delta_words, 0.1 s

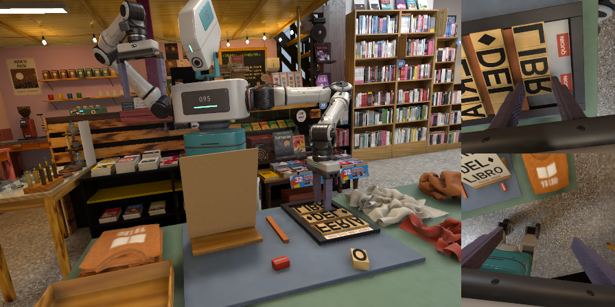R -295 -60 860, 0 100 0, -98 0 19, 128. L 301 378 807, 0 100 0, -20 0 98, 50. Base. Camera 423, -2 20 98, 100 8 0

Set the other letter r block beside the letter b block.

R away 1 L left 2 down 2 near 2 tipaway 0 open 15 B500500500
